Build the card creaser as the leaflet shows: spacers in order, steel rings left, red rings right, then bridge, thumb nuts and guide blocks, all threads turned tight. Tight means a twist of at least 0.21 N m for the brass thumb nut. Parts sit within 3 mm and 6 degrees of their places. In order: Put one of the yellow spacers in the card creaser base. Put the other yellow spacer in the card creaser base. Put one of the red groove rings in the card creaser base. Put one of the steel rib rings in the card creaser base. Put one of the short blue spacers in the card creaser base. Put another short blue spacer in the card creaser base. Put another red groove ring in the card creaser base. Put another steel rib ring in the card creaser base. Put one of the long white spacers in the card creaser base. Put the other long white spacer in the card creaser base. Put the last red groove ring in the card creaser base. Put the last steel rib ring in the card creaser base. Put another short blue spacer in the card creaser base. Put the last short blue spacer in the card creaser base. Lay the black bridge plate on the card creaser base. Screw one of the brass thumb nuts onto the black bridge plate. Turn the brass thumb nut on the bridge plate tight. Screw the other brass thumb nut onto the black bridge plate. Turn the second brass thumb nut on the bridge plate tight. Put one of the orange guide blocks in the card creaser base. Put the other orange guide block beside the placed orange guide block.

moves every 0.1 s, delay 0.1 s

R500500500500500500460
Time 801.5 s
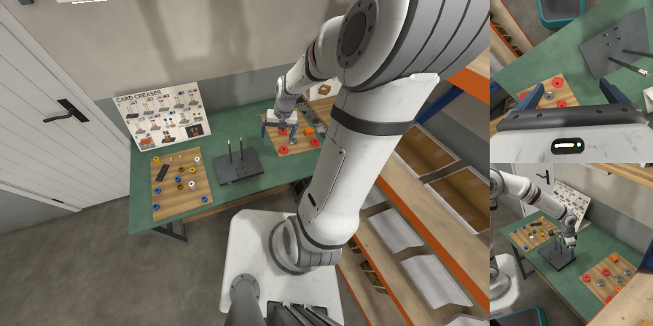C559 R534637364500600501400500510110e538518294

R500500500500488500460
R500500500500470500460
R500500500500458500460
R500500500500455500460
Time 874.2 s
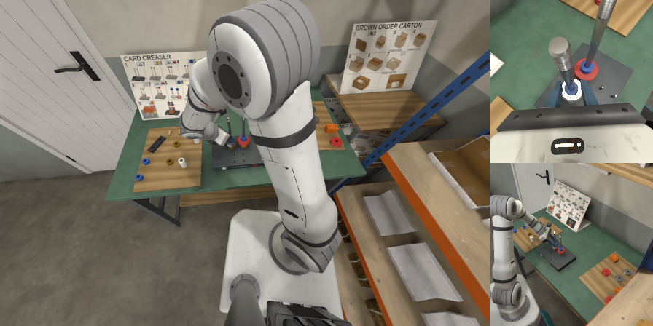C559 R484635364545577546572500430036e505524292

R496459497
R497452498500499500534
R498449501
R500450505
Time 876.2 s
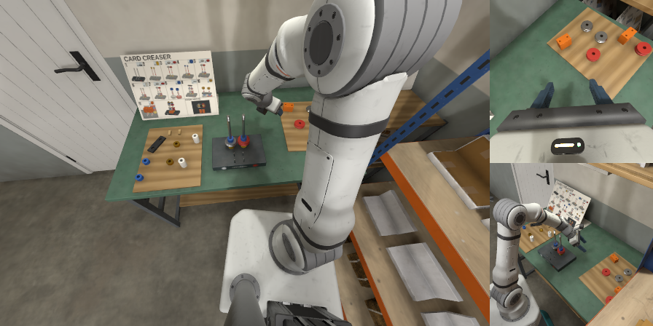C559 R533624391541577549577500436070e529518294

R541529514501499500500
R541529514501498500500
R541529515
R541529515500499499500
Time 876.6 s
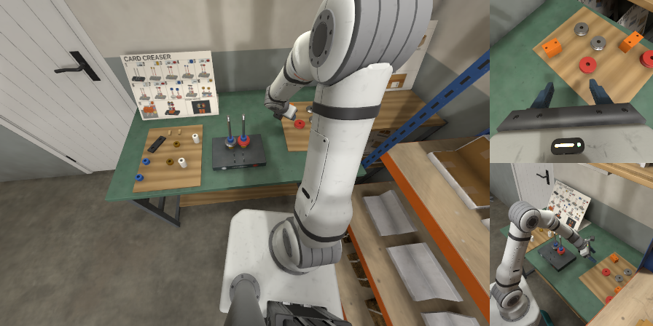C559 R551637398540577550578500438070e534523305

R538527514
R533523512
R527519510
R522514509
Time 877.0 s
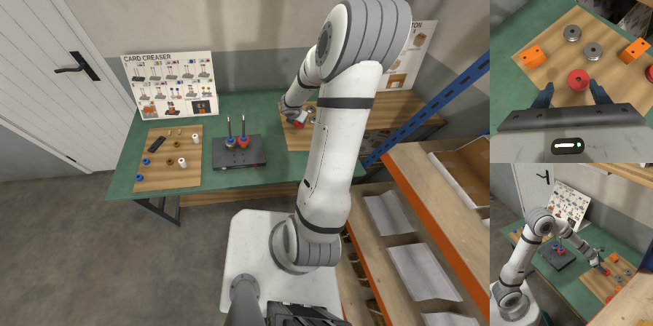C559 R567648403540577550579499438070e541529316

R514509506
R508506503
R504502502
hold
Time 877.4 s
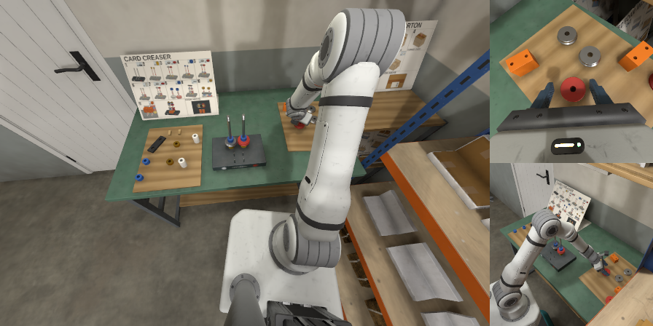C559 R573652406540577550579500438070e545533321

hold
hold
R500503499
R500507498
R500510498
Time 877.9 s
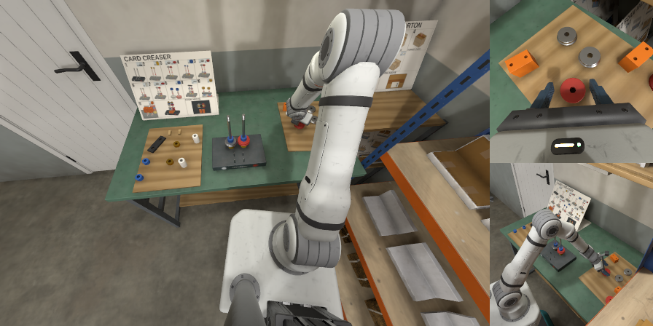C559 R573652406540577550579500438070e545533321

R500511499500499501500
R500509500
R500505500500500500460
R500503499500500500460
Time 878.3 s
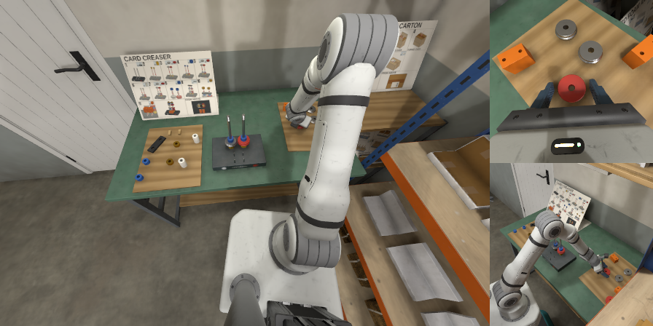C559 R573657405539577551579500439070e545536324

R500502499500500500460
R500501500500500500460
R500500500500500500490
R500500500500500500490
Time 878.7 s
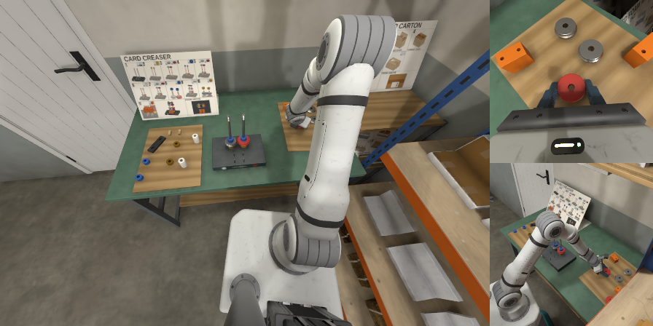C559 R573658405539577551579500439053e545536324

R500500500500500500490
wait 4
R500495500
R499488499
R494478496
R487470493500499500500
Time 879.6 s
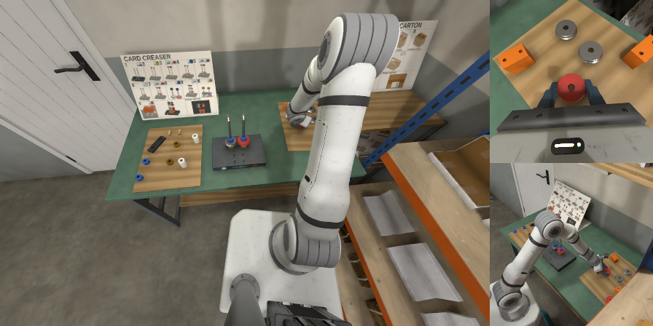C559 R572654405539577551579500439053e544533320

R477464488500495500500
R469461485500492500500
R465461482500490500500
R463463481500488500500
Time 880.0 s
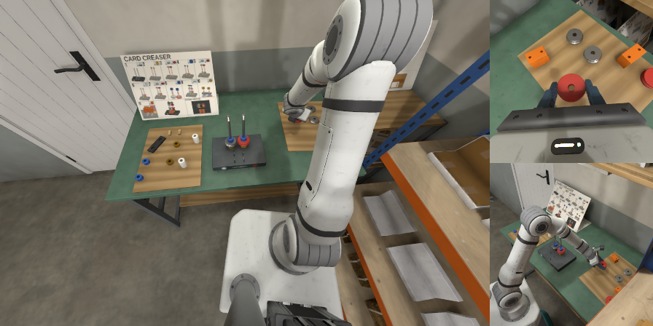C559 R563640401536577553583500444053e541525309

R462464480500488500500
R461465480499488500500
R460466480499488500500
R460466480500488501500
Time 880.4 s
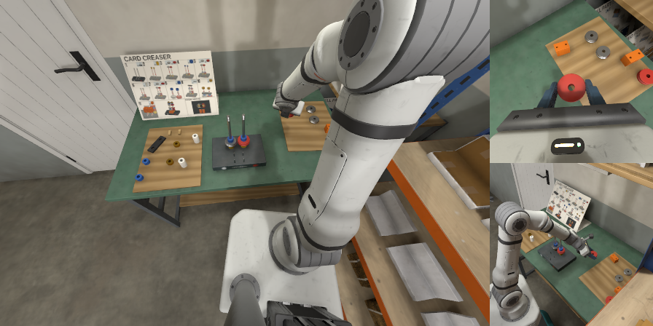C559 R545623391525577559592500462053e537515285

R459467479500488501500
R458468478499488500500
R457470478499488500500
R456473478500488500500
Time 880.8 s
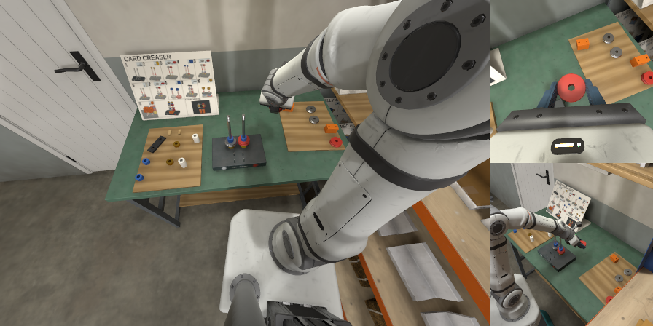C559 R527608381514577563598500478053e537512268

R457479479500489501500
R460486480500490501500
R464494482500493500500
R469500484499496500500
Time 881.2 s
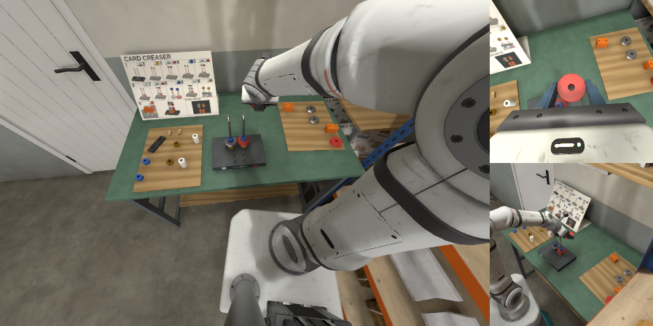C559 R509600372504576565600500494053e539512259

R476504488
R482505491500499501500
R488504494
R493503496
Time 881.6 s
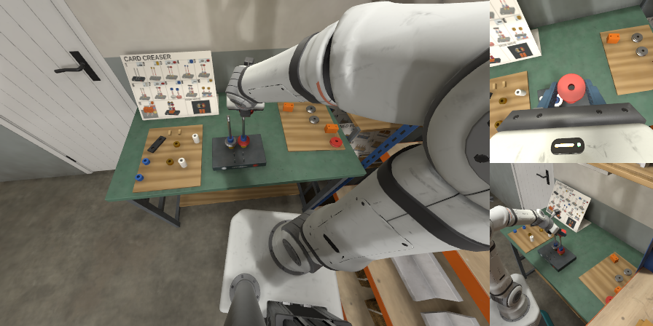C559 R499602367502577564600500496053e539512260

R497502499
R499501500
hold
hold
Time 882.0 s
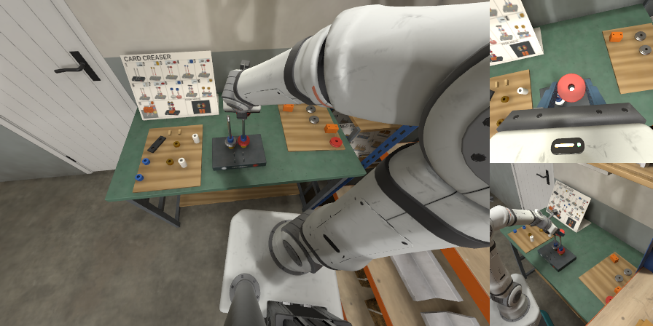C559 R498602367502577564600500496053e539512260

R500501499
R501503499
R501506499
R500508500
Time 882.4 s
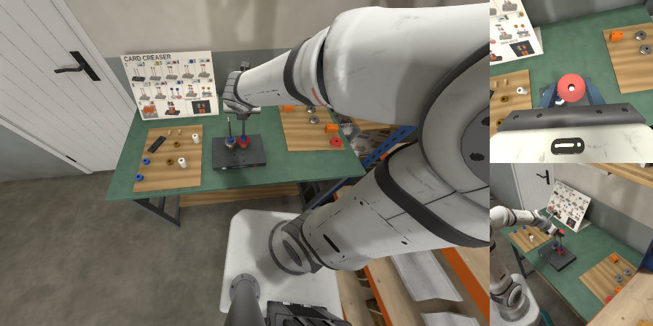C559 R498603366502577564600500496053e539512260

R499513500
R500520500
R500531500
R500539500
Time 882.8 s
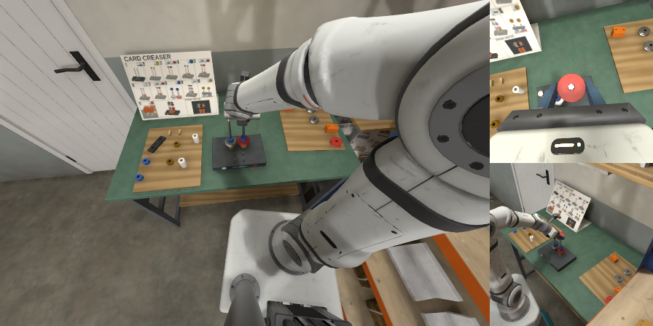C559 R498613366502577564600500496053e535512266

R500542500
R500540499
R500534499
R500526500
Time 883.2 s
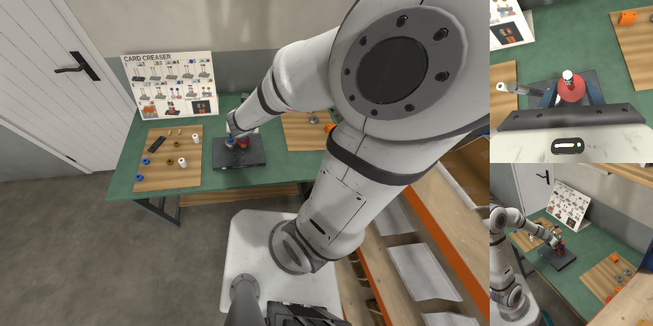C559 R498629366502577564600500496053e530513275

R500517500
R500510500
R500504500
hold
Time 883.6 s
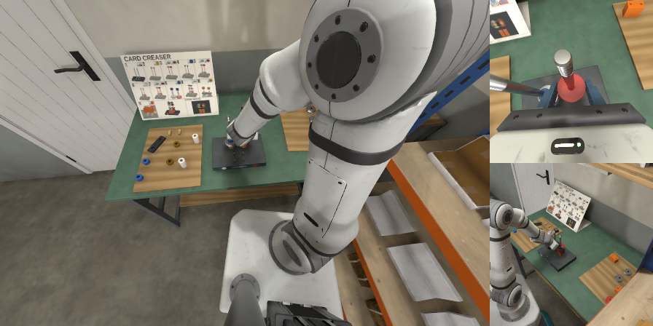C559 R498636366502577564600500496053e525515282

hold
R500500500500500500510
R500500500
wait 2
R500499499
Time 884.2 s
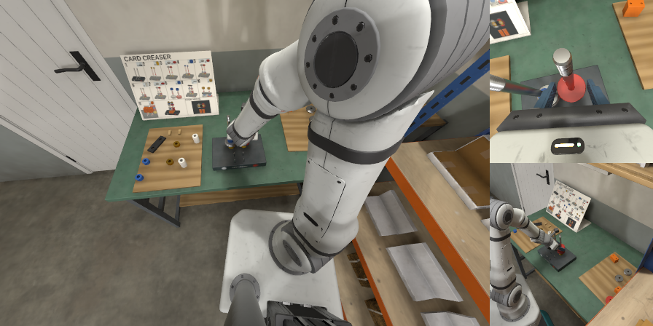C559 R498636366502577564600500496063e525516282

R500496497
R500492493
R501484487
R502477482
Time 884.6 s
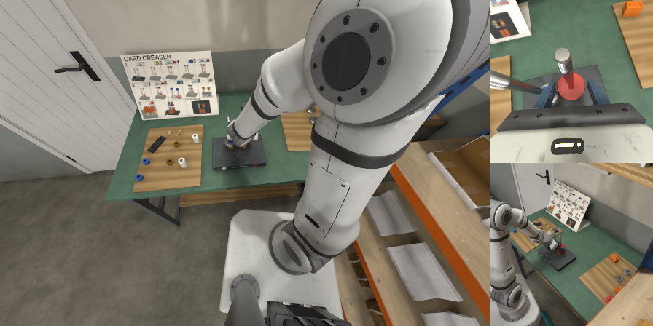C559 R498634365502577564600500496063e526515280

R508474479500501500500
R514474481500503499507
R522480488500504500500
R531487496500505500500
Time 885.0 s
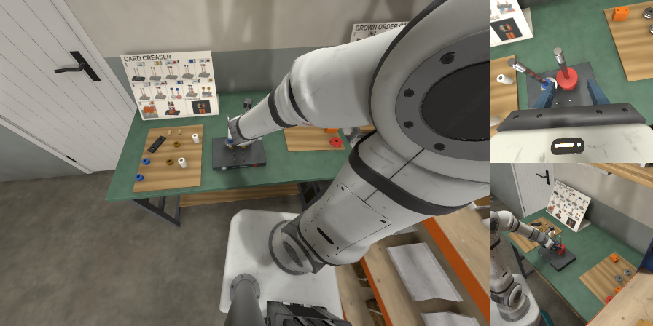C559 R501623357504576564600500494063e535512265

R540495505500508500500
R546502513499510500500
R548508519499511499500
R547511523500511499500
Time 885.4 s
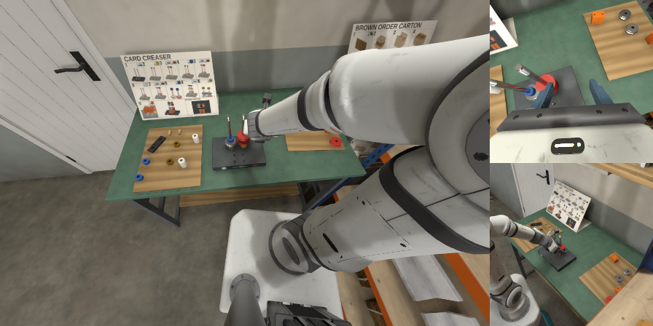C559 R518620358510577563599501484070e539512260

R545513526501511500500
R544514529501511500500
R542515530500511499500
R541515531500511499500
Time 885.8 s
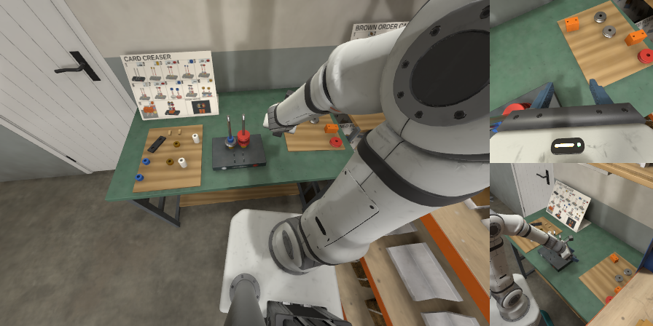C559 R540627371521577560594501466070e537513276

R540516531500511499500
R540517532500510500500
R539517533501510500500
R538517533501511499500
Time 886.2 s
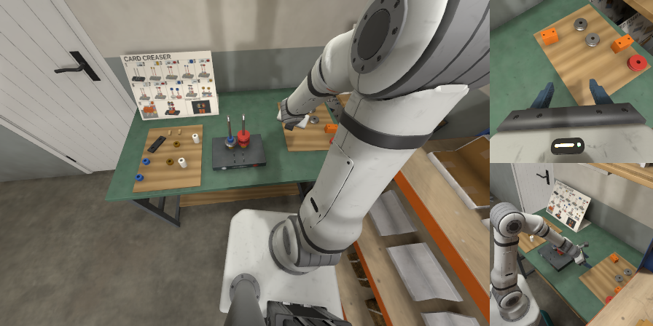C559 R558634384530577556588500452070e540518294

R538518533500511499500
R538518533500510500500
R538518532501510500500
R538518531501510499500
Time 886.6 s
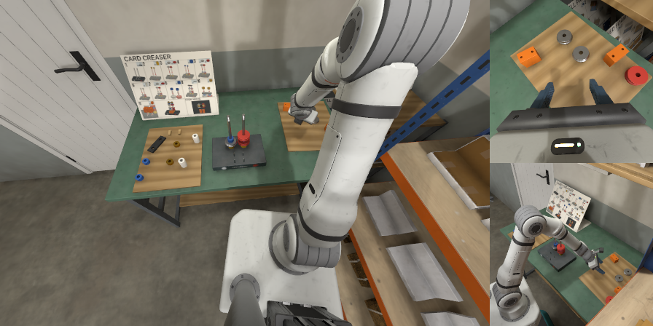C559 R572640396538577551580500440070e544524307

R535518529500508499500
R532517526500505500500
R526514521
R520511515501501500500
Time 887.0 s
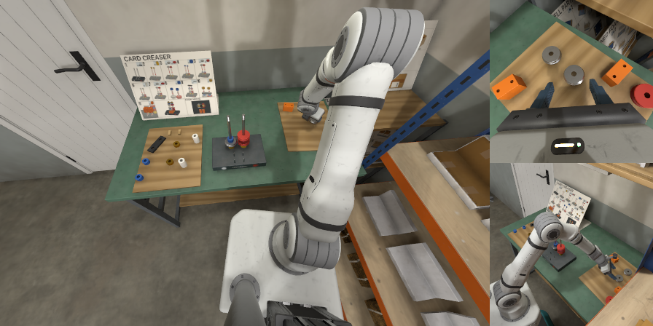C559 R588648409544577546573500431070e551534321

R513507510
R508504506
R504502503
hold
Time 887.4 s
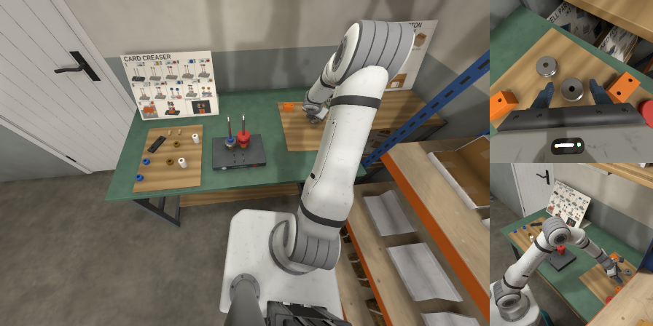C559 R595652414544577546572500431070e555538326

hold
hold
hold
R499503500
R498506500
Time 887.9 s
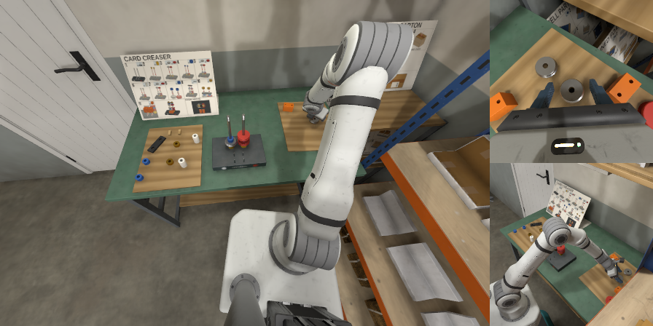C559 R595652414544577546572500431070e555539326

R499509500
R500510499
R500509499
R500505500500500500460
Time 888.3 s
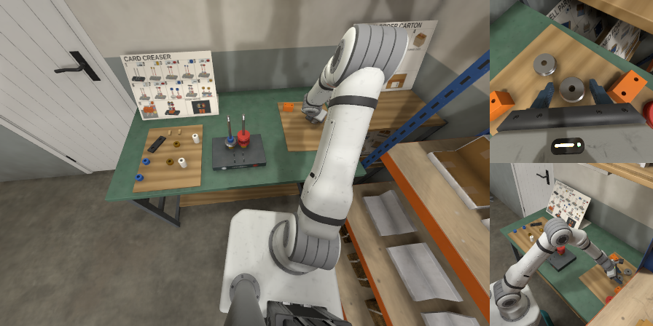C559 R594656414544577546572500431070e555541328

R500502500500500500460
R500501500500500500460
R500501500500500500460
R500500500500500500490
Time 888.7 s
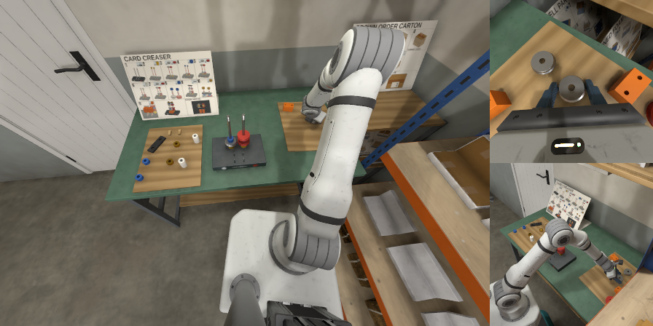C559 R594657414544577546572500431054e555541328

R500500500500500500490
R500500500500500500490
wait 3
R499495500
R498489499
R492480496
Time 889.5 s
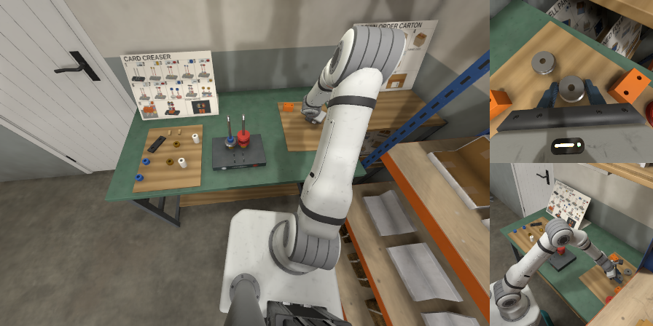C559 R594655413544577546572500431054e555540327

R483473492
R472468488
R464468484
R460469481
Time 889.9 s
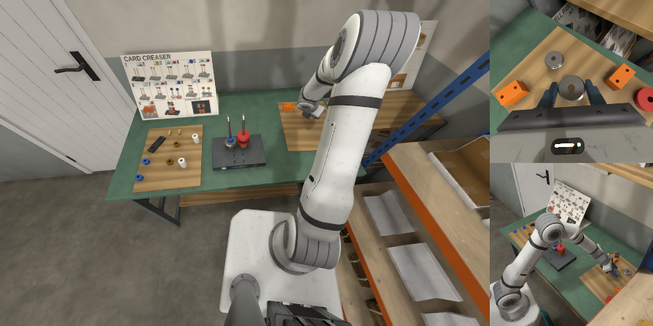C559 R585644410544577547572500431054e550534321

R458470480
R457471480
R456473481
R456474481
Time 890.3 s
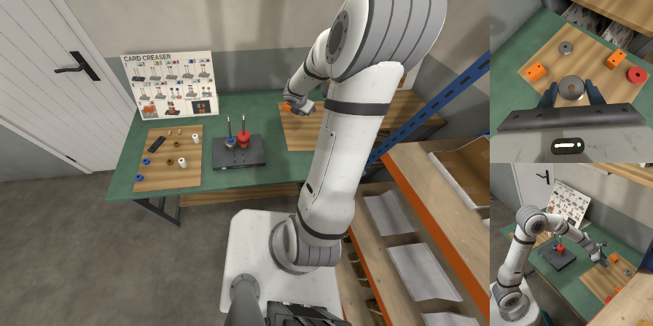C559 R564630400544577547572500431054e539523305

R456474480
R455474479
R455474480
R455474480
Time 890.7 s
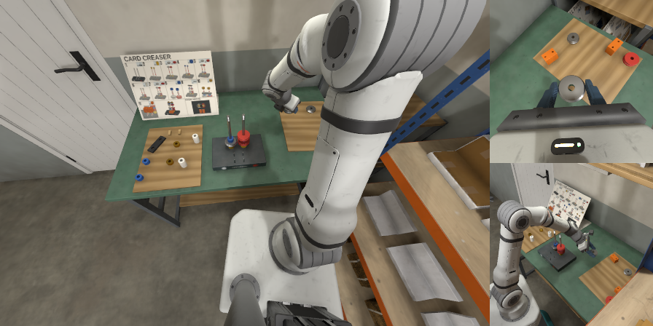C559 R547621392544577547572500431054e534519295

R455475480
R455475480
R454475481
R454476480
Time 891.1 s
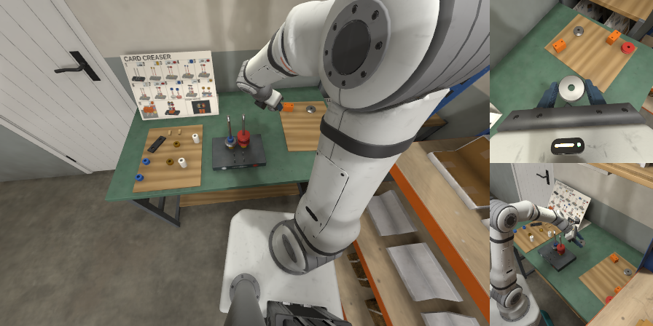C559 R525609382544577546572500431054e530515282

R454477480
R455478481
R457481481
R459488482
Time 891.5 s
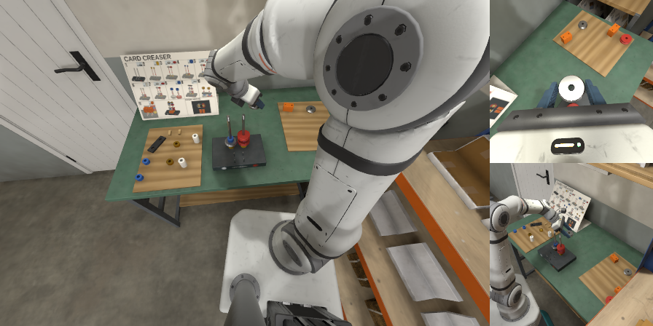C559 R508600375544577546572500431054e528514278

R462495484
R466503486
R471507488
R477507490
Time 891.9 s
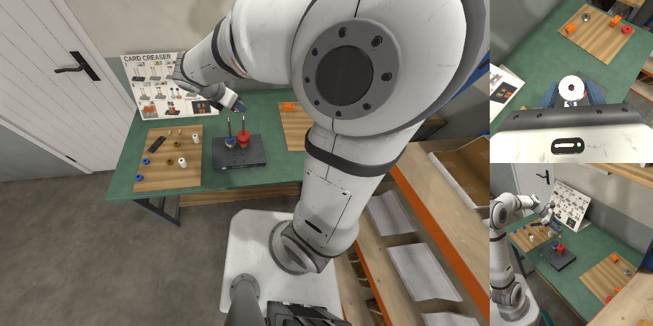C559 R492600368544577546572500431054e523515278

R483506492
R488505495
R493503497
R497501499
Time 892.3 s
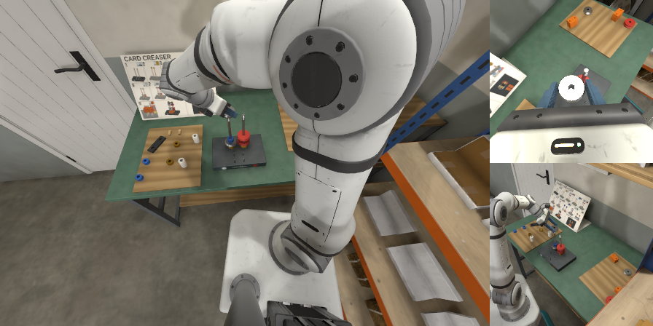C559 R485602364544577546572500431054e519516279

R499499500500500499500
R500499500
hold
hold
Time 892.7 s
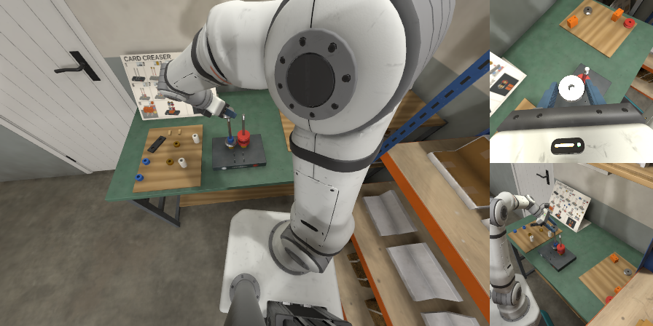C559 R485602364545577546572500431054e518516280

hold
R500501500
R500504500
R500506500
R500507499
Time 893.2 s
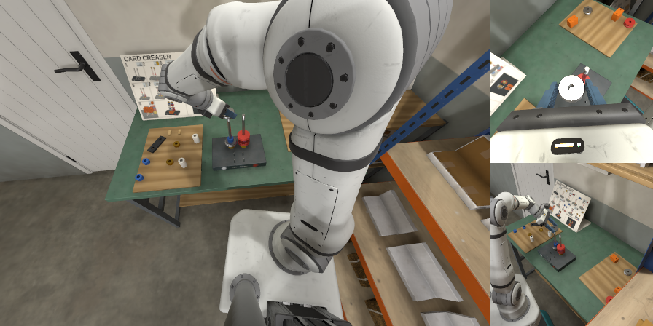C559 R485603365545577546572500431054e518516280

R500512499
R500520500
R500531500
R500539500
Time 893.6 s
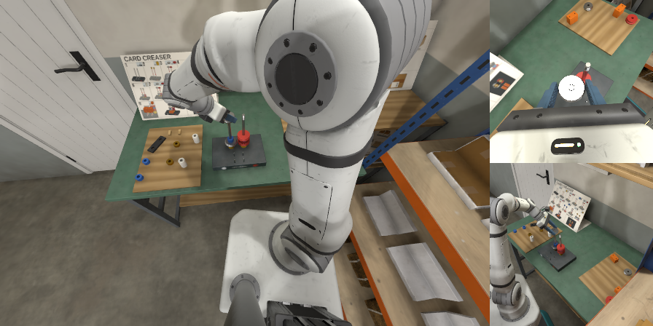C559 R485611365545577546572500431054e514518283

R500541499
R500539499
R500533499
R500526500
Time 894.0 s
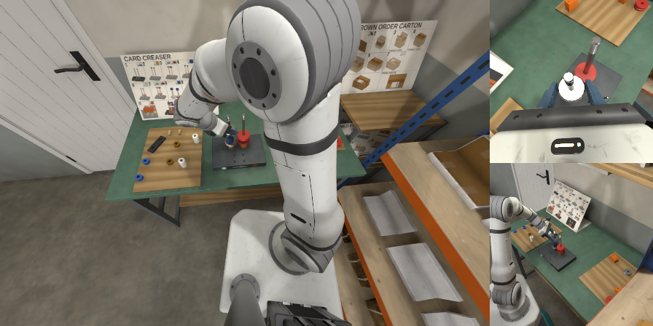C559 R485627364545576546572500431054e509521289

R500517500
R500509499
R500503499
hold
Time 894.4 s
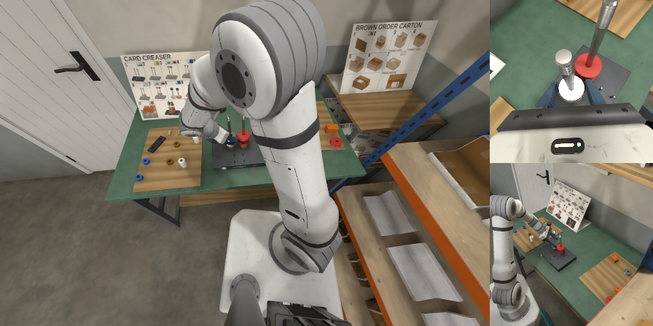C559 R485635365545576547572500431054e505524293

hold
R500502500499500500510
R500502500500500500509
hold
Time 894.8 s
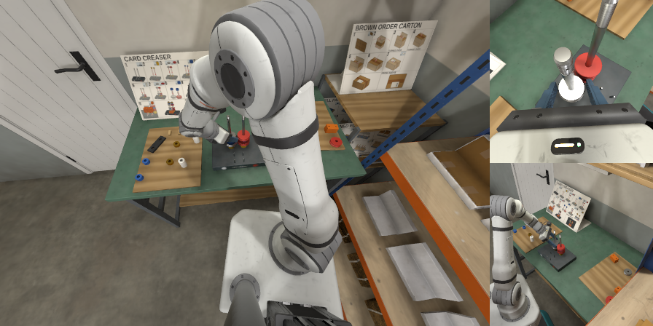C559 R485636365545576546572500431062e505524293

hold
R500498498
R497495496
R493488493
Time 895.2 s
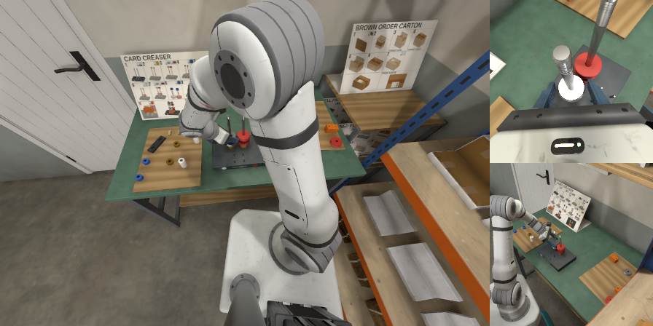C559 R484635364545576547572500431063e505524292

R488481491
R481479492500497500500
R474481497499493500500
R469486504499489500480
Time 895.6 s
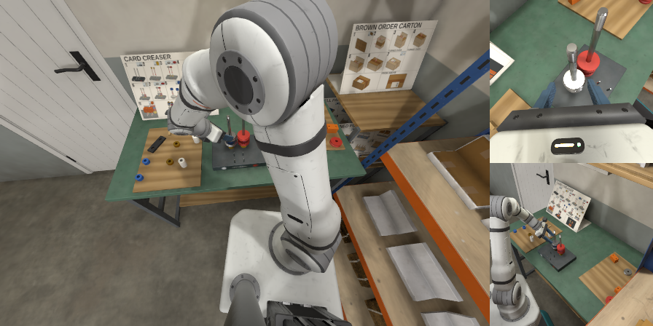C559 R476627361542577549576500434063e505522287

R466491511500485500500
R464496516500483500500
R464499519500483501500
R464503520500482501500
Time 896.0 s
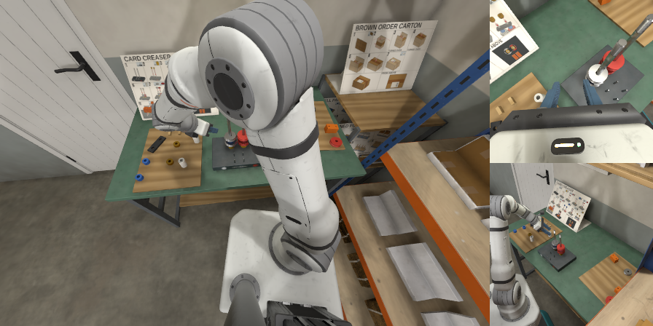C559 R463624366532577556587499451043e503523288

R465506520500482500500
R466510519500482500500
R468517517500483501500
R475523514500484501500
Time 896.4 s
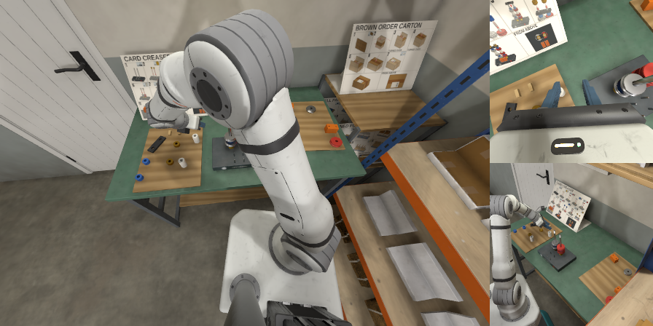C559 R446629375514577562598499479043e496528293

R482529510500485501500
R489530506501488501500
R495528502500493500500
R498521501500497500500
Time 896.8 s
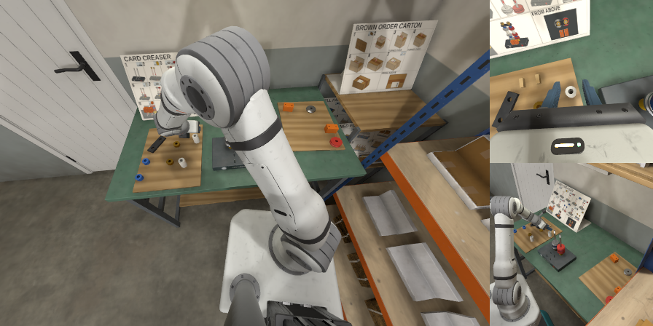C559 R440641378503577564600500496043e491533298

R499514501
R500508500
hold
hold
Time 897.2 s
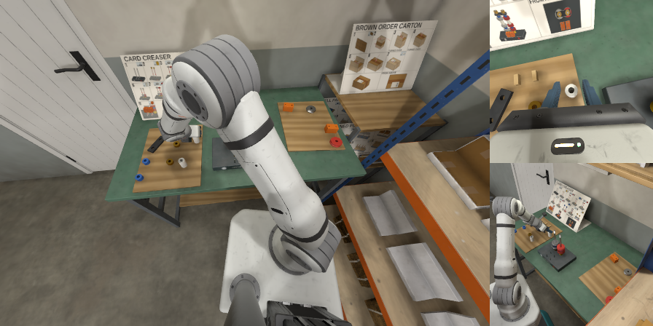C559 R440645379502577564600500497043e490535299

hold
R500505499
R499510498
R499515499
R500516500
